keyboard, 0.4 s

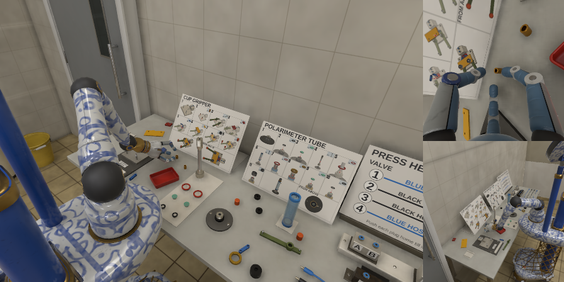R -190 785 1021, 68 57 46, -50 82 -29, 34, tips 0 -25 146, 22 13 147, -22 13 147. Base. Camera 1631, 1 57 82, 100 -2 0

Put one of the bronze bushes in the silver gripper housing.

> d9 r6 w1 k7 j18 x1
